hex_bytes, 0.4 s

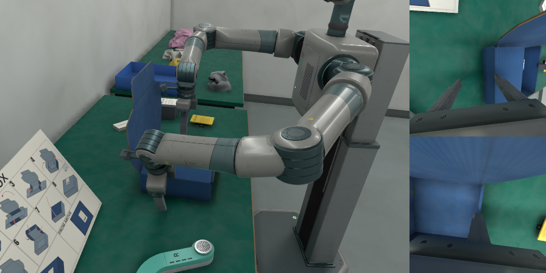R -38 617 1115, 0 100 0, 13 0 99, 0. L -78 637 784, 7 89 46, 2 -46 89, 100. Base. Camera 715, 4 48 87, 100 -8 0

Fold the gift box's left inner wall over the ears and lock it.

800800800800800800FFF7E68B17C87687FC8F23FC8048027FF
